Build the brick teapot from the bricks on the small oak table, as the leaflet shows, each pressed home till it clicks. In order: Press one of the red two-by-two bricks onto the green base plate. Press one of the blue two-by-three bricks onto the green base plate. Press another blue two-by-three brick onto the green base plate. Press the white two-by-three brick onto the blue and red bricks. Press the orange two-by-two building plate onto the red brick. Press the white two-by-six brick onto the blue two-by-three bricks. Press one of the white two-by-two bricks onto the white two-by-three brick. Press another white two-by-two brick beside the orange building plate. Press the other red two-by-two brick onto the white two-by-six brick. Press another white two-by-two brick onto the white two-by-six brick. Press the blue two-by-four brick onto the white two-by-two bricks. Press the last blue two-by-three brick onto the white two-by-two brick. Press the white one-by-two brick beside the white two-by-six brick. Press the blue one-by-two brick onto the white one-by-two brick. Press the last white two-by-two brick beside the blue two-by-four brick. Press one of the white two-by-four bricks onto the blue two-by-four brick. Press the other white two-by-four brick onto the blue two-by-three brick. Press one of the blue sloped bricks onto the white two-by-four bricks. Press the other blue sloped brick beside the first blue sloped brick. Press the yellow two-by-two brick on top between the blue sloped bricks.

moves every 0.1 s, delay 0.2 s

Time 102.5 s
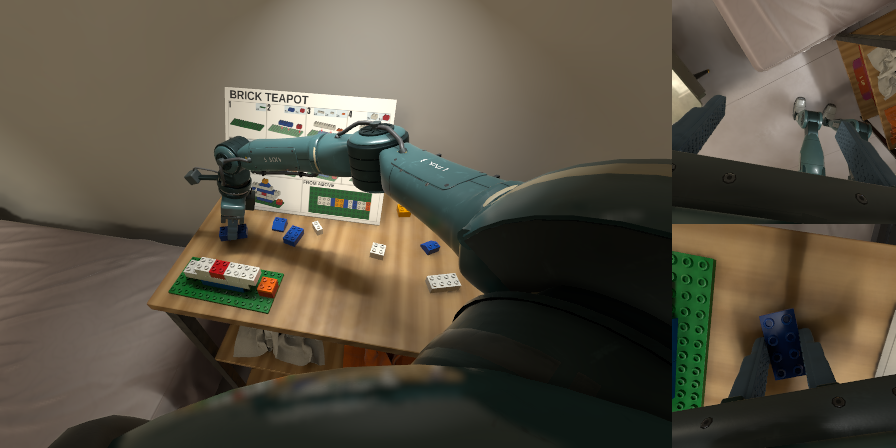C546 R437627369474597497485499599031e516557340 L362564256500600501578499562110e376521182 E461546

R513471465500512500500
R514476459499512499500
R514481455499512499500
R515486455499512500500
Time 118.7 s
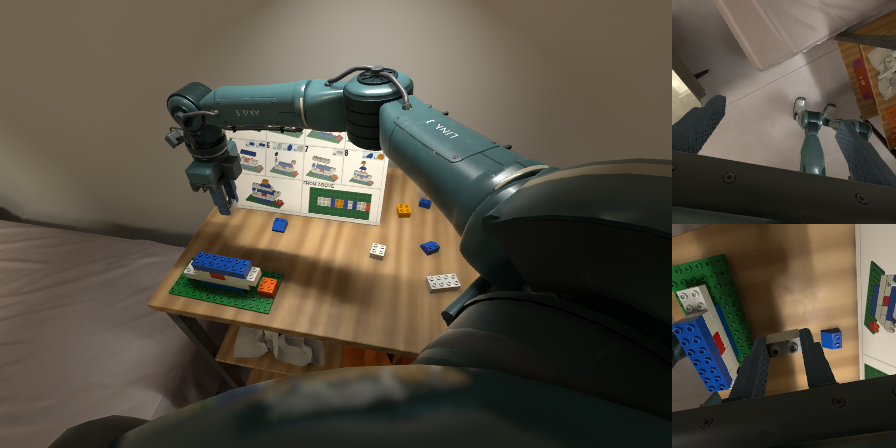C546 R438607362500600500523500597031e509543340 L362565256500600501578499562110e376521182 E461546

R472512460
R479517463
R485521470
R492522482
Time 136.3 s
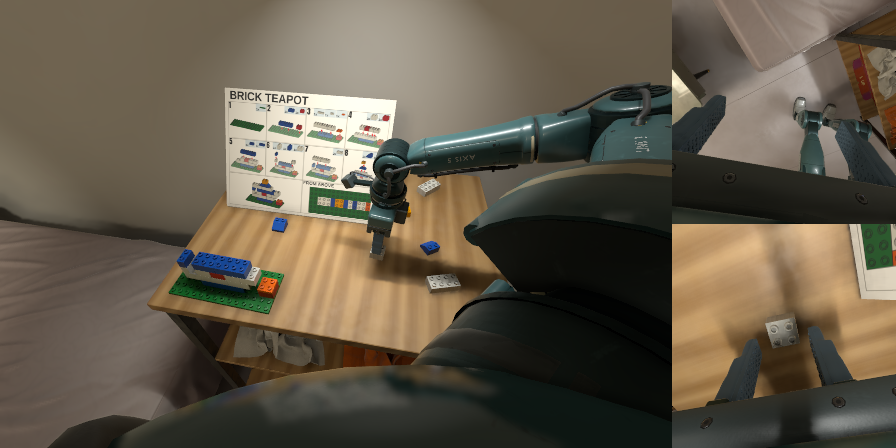C546 R525628356500600500533500594048e588543329 L362564256500600501578499562110e376521182 E461546

R500514499
R500511500e497499503
R500506500
R499502500
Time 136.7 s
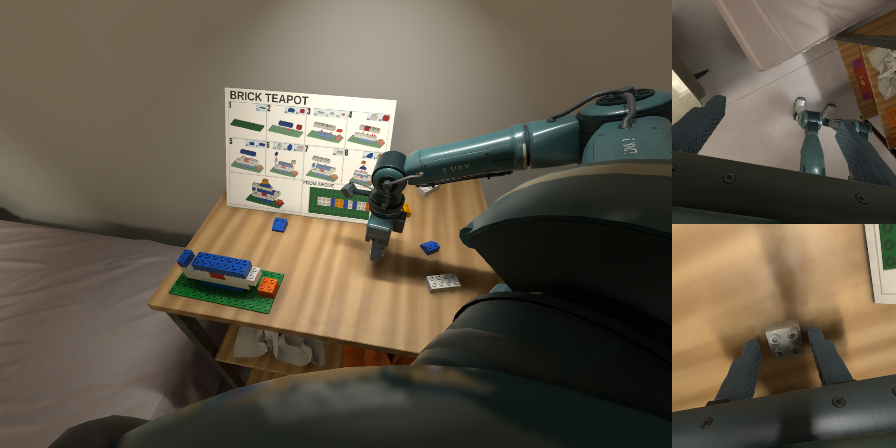C546 R525633355500600500533500594048e586544330 L362564256500600501578499562110e376521182 E461546

R500501500
hold
R500500500500500500460
R500500500500500500460
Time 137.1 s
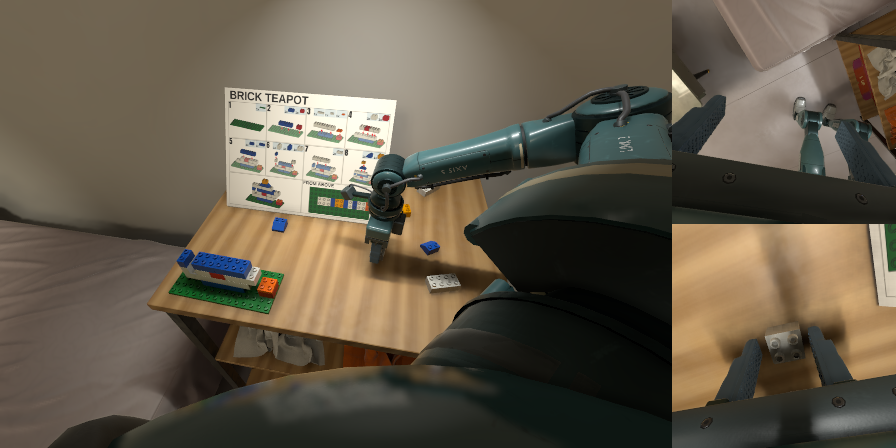C546 R524634355500600500533500594048e586544331 L362564256500600501578499562110e376521182 E461546

R500500500500500500460
R500500500500500500466
hold
hold
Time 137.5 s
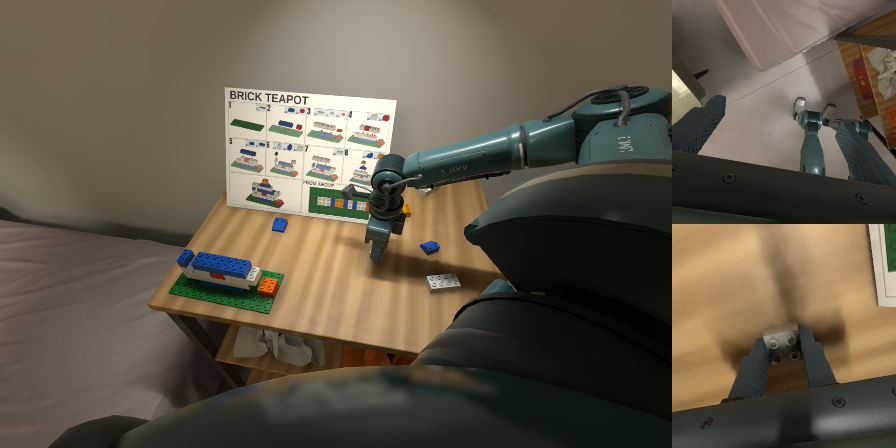C546 R524634355500600500533500594031e586544331 L362564256500600501578499562110e376521182 E461546

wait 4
R501500500
hold
hold
hold
R499487499
R495475498500499500500
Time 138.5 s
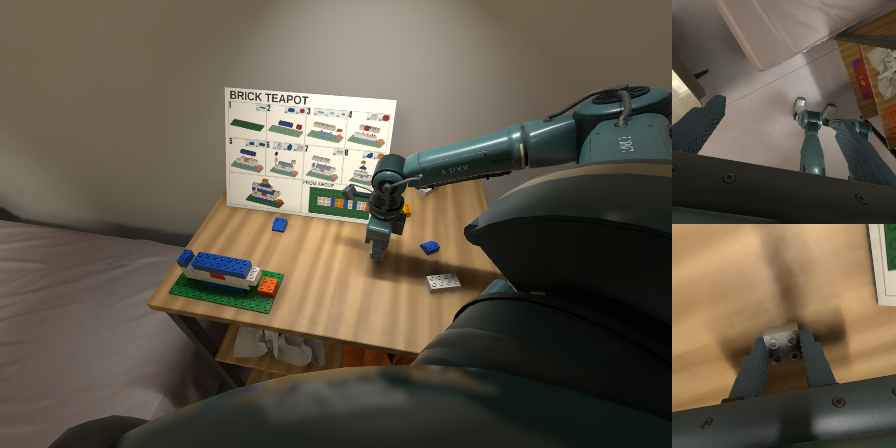C546 R525634355500600500533500594031e586544331 L362564256500600501578499562110e376521182 E461546

R481469493500498500500
R467469487500498500500
R458474483500498500500
R455480482500498500500
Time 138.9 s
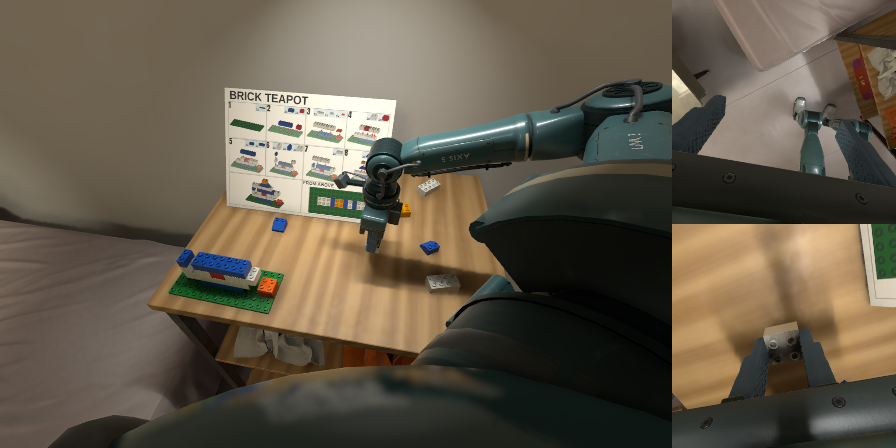C546 R517621352500600500531500595031e585542332 L362564256500600501578499562110e376521182 E461546

R453484481500498500500e460497521
R452486481500498500500
R451488481500498500500
R451489480499498500500
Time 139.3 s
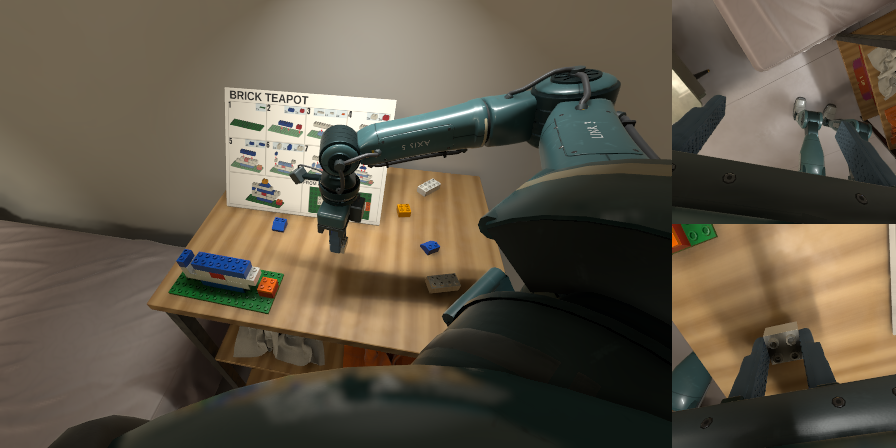C546 R496613344500600501528500596031e569541341 L362564256500600501578499562110e376521182 E461546

R451490480499498500500
R451492481500498500500
R455494482500498500500
R462497484500498500500e460497501
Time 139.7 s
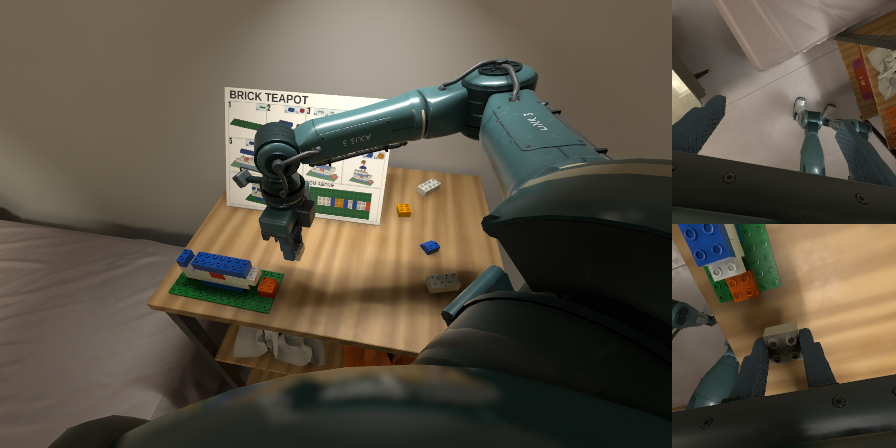C546 R471609335501600500525500597031e547542346 L362564256500600501578499562110e376521182 E461546

R475504490
R487510495
R495508499500499501500
hold
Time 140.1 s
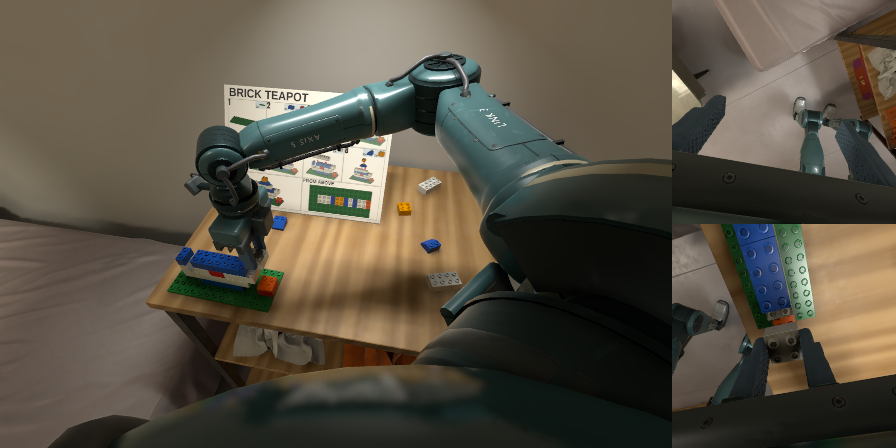C546 R462610331501600500523500597031e533541346 L362563256500600501578499562110e376520182 E461546

R501500500500500500500
R501500500
hold
R498502501
R497505501500500501500
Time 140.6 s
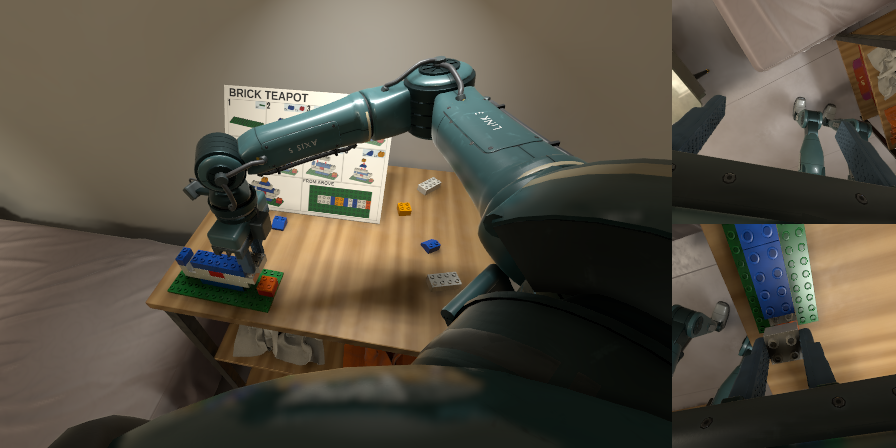C546 R462610331500600500523500597031e533541346 L362563256500600501578499562110e376520182 E461546

R498509500
R499511500
R499509500
R499507500
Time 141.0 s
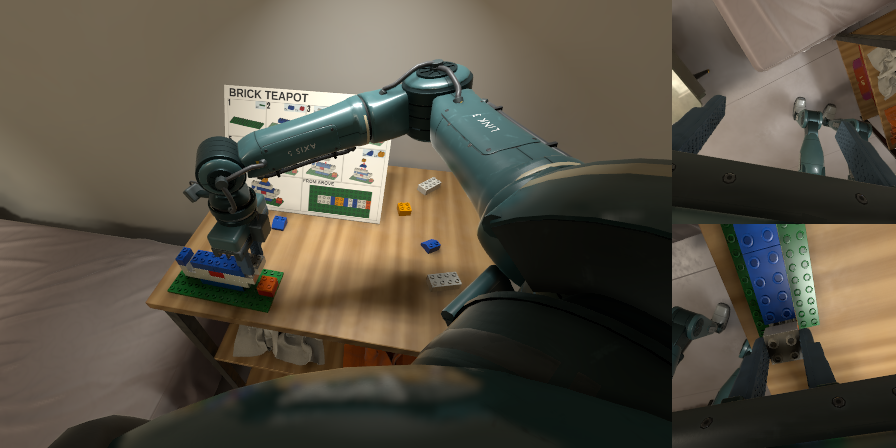C546 R461613331500600500523500597031e532543346 L362563256500600501578499562110e376520182 E461546

R499506500
R500505500
hold
hold
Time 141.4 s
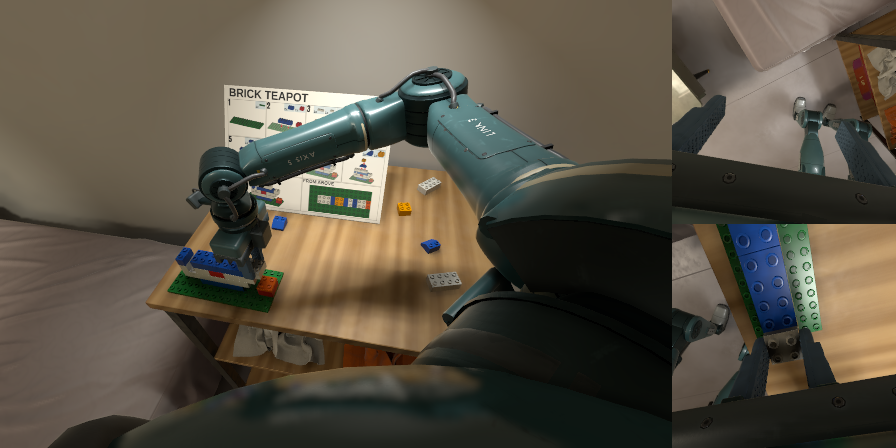C546 R460616331499600500523500597031e532544346 L362563256500600501578499562110e376520182 E461546

R501503500
R501504500500500499500
hold
hold
hold
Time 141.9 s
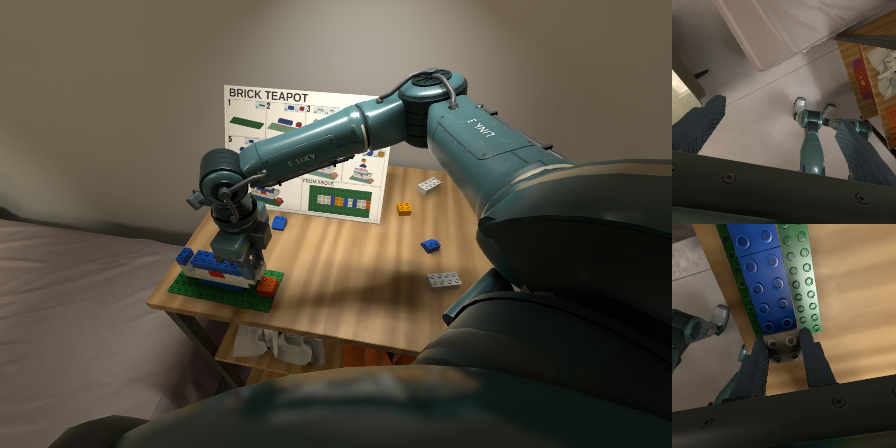C546 R460616332500600500523500597031e532544346 L362563256500600501578499562110e376520182 E461546

R502504500
R502505500
hold
R501504500
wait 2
R501503500
R501502500500500500512
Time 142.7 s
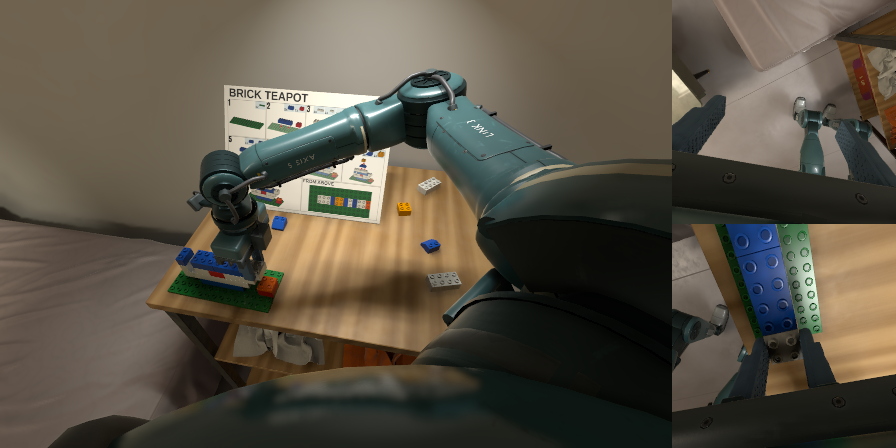C546 R460616332499600500523500597031e532545346 L362563256500600501578499562110e376520182 E461546

R501501500
hold
hold
R500498500
R504490501
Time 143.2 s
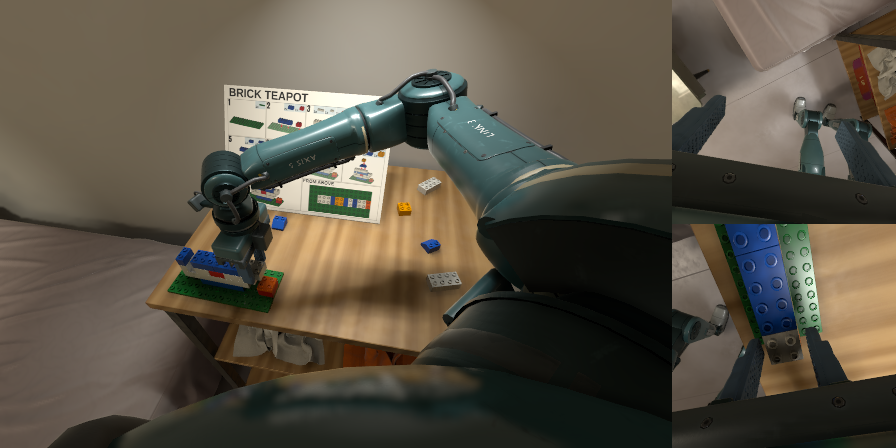C546 R461617331499600500523500597043e532545346 L362563256500600501578499562110e376520182 E461546

R512483502
R529485505
R545491508500500500505
R553496510
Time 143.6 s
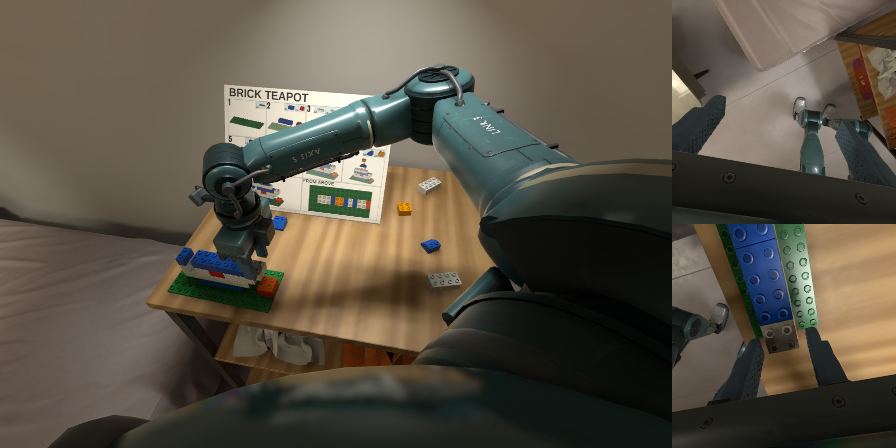C546 R467611332499600500523500597043e540542346 L362563256500600501578499562110e376520182 E461546

R554499512
R554500513499497498500
R554501514499493497500
R553501516500488496500e545495482
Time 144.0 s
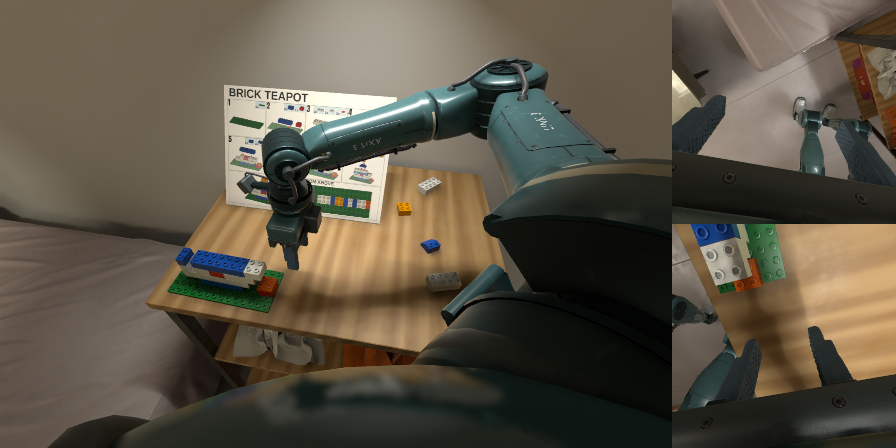C546 R488610336499600500522500598048e564541342 L362563256500600501578499562110e376520182 E461546

R553501518500484495500e539494481
R552502521500483494500
R552503523500483494500
R551503525501483494500
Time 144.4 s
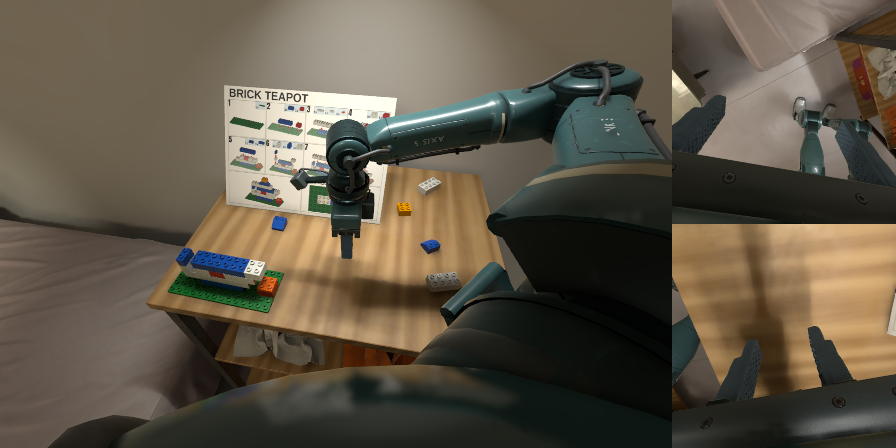C546 R512611344505600500503500600048e583539333 L362563256500600501578499562110e376520182 E461546

R550503527501483494500
R548504529501482494500
R547504531502482494500
R545504534503483494500
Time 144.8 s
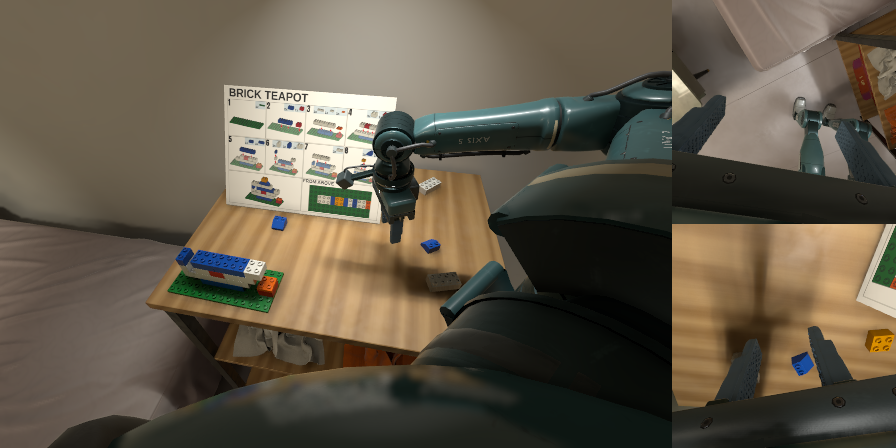C546 R537612356515599504473500596048e595540324 L362563256500600501578499562110e376520182 E461546

R543505535503483495500
R540506538503483495500
R535506543503486496500
R524508548501492498500
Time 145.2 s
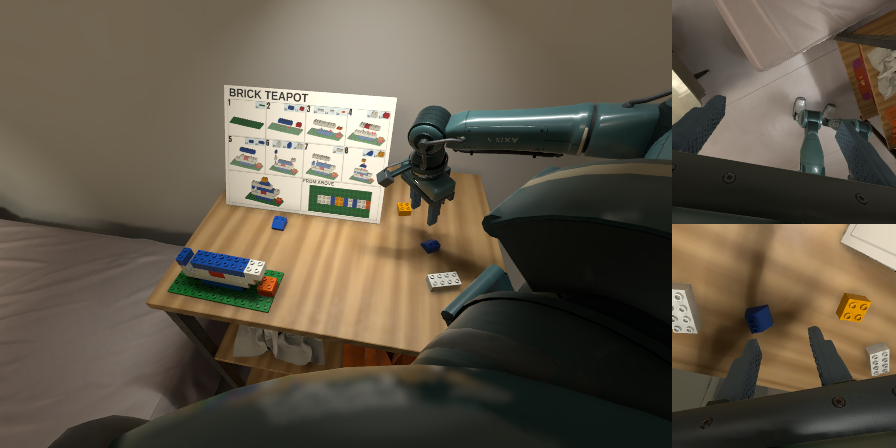C546 R557615372520597512450500586048e600539318 L362563256500600501578499562110e376520182 E461546

R514510551500497499500
R509512553
R508511553e468503528
R507510549e465503526
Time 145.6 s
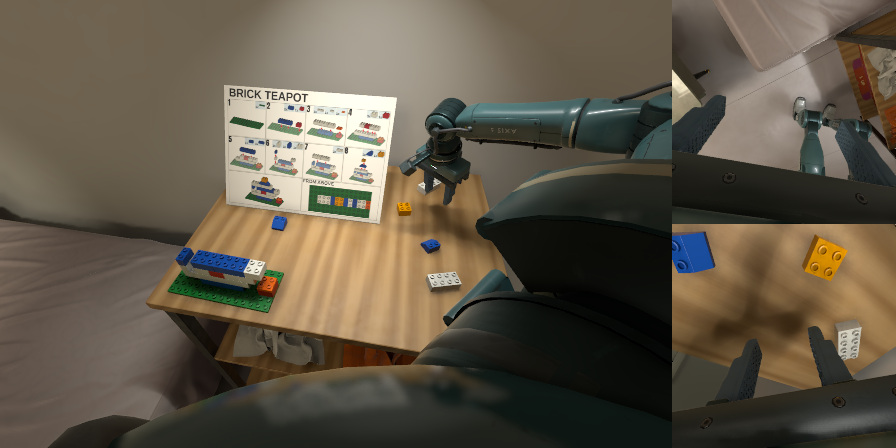C546 R565618390521597514443501582048e592541326 L362563256500600501578499562110e376520182 E461546

R505509544e463505524
R503510531e470509517
R500509519e479508510
R499506509
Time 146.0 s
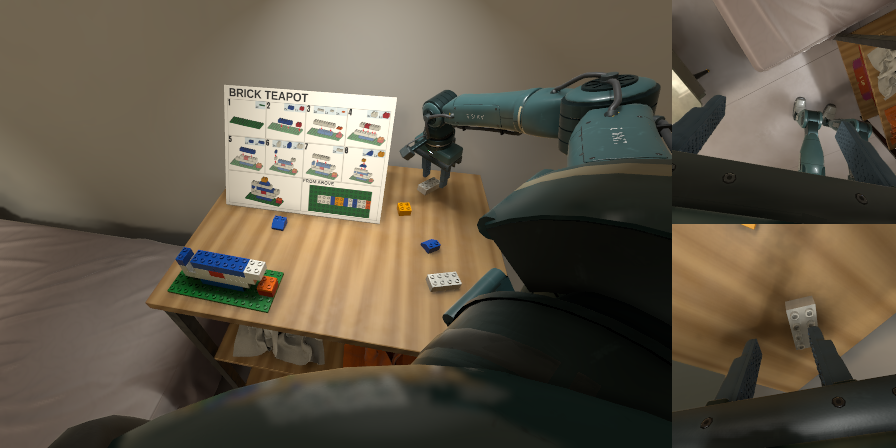C546 R569622411522597514443501582048e577543337 L362563256500600501578499562110e376520182 E461546

hold
hold
hold
R500506500e496499501 Le500495499
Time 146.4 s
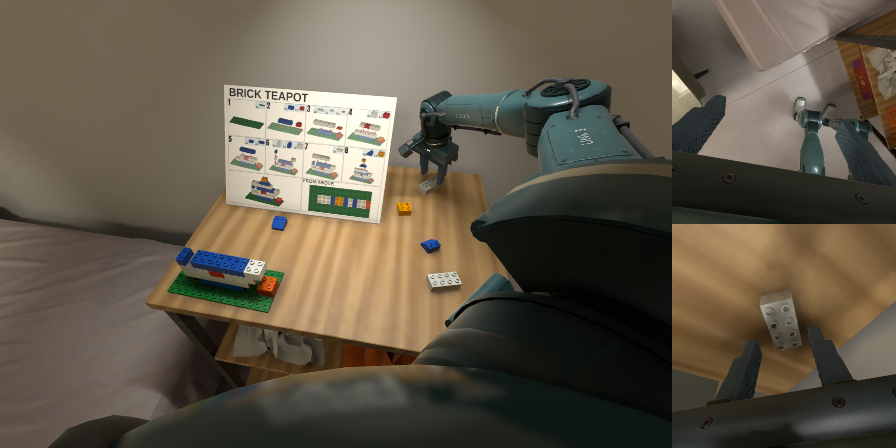C546 R569624414522597514443500582048e574545338 L362563256500600501578499562110e376520182 E461546

R501512500
R500515500
R500514500
R500509500
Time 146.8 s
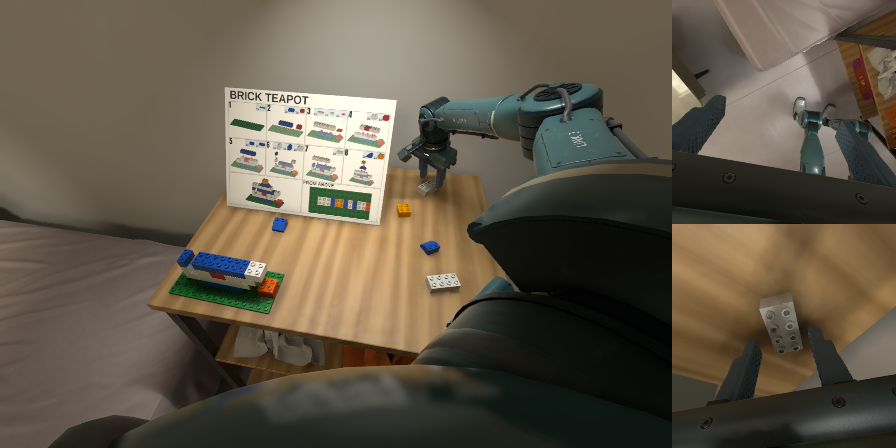C546 R569630414522597514443500582048e572547339 L362564256500600501578499562110e376521182 E461546

R500506500
hold
hold
R500500500500500500460
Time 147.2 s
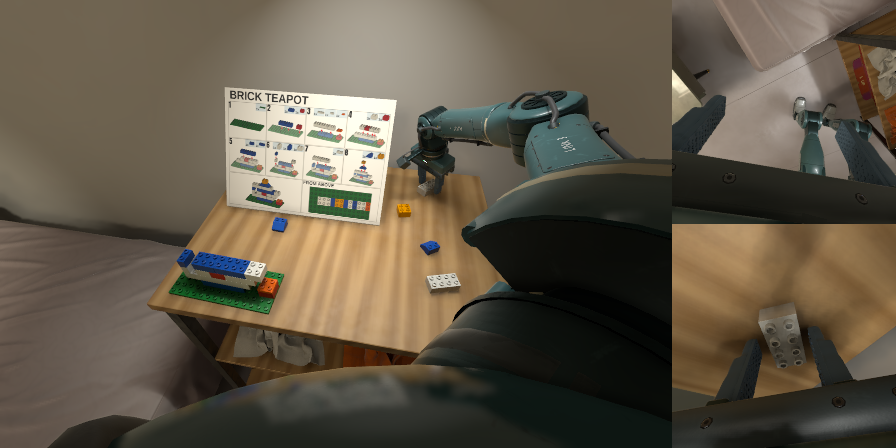C546 R569633414522597515443500582048e570549339 L362564256500600501578499562110e376521182 E461546

R500500500500500500460
R500500500500500500460
R500500500500500500466
hold
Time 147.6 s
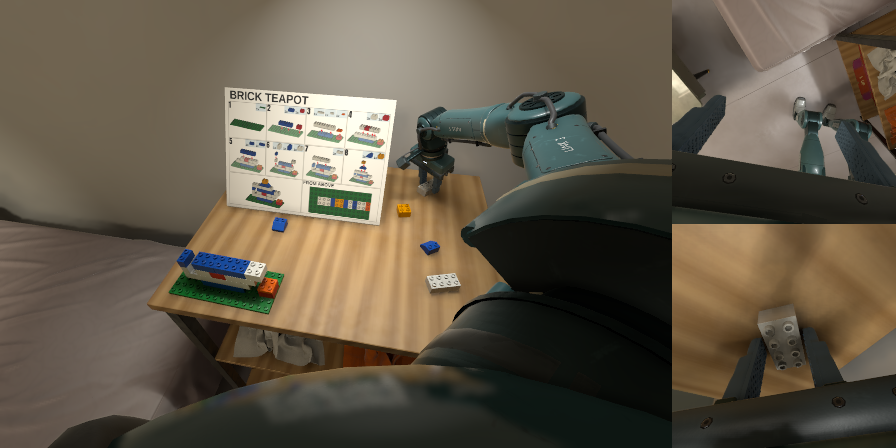C546 R569633414522597515443500582032e570549339 L362564256500600501578499562110e376521182 E461546

hold
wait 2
R502490495
R504479488
R509473476
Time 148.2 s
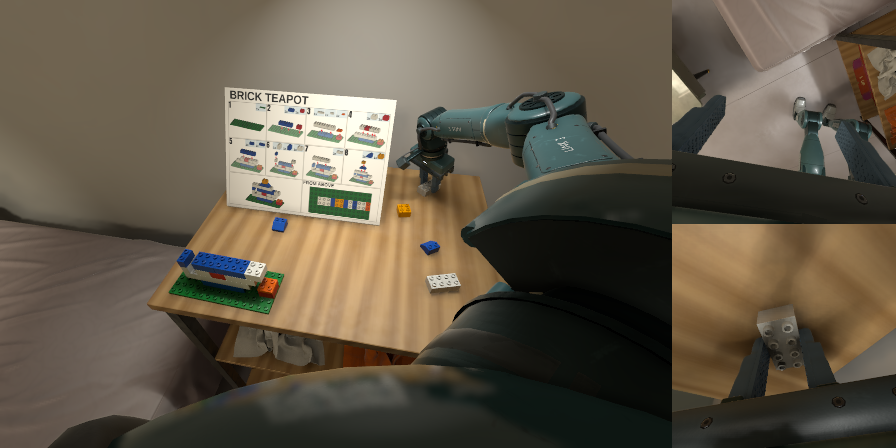C546 R570632413522597515443500582031e572548338 L362564256500600501578499562110e376520182 E461546

R512472466
R508472460500501500500
R498474460499502500500
R479483466499505500500
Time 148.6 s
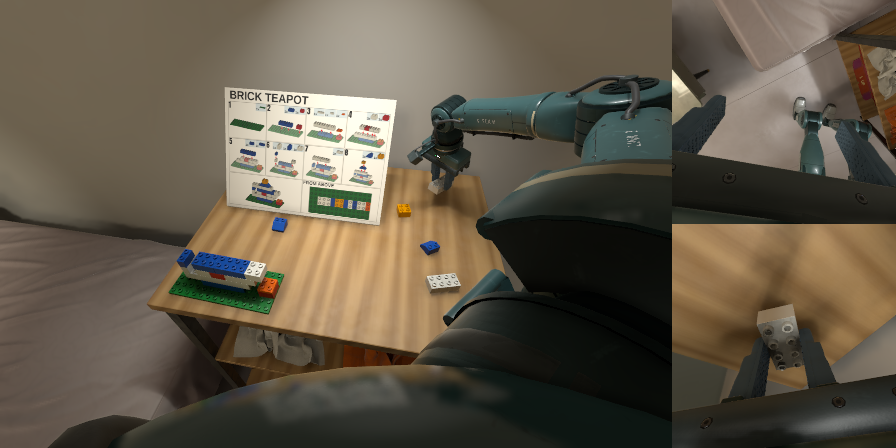C546 R573620400522596515444500583031e590541327 L362564256500600501578499562110e376521182 E461546

R461491473499508500500
R453496476499509500500
R452496477500509500500
R453496477500509500500
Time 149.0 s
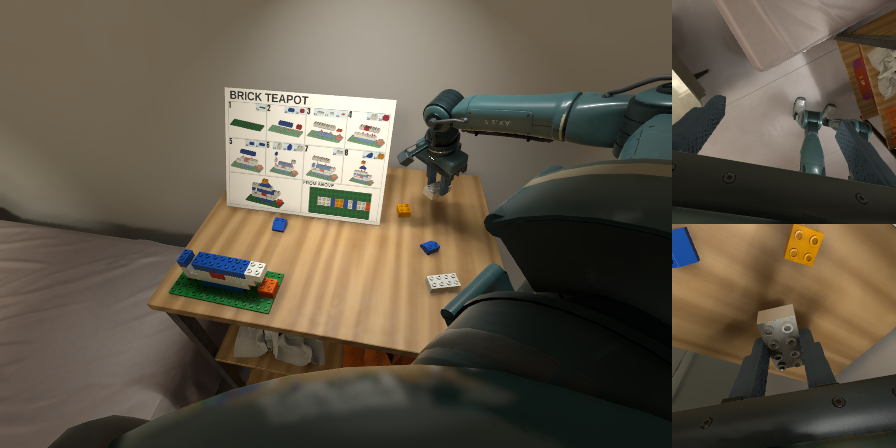C546 R559614387523597512452500588031e593540325 L362564256500600501578499562110e376520182 E461546

R452495477500509500500
R452495477499509500500e477497518
R453495478499509500500e474496518
R453495478500509501500e471497518
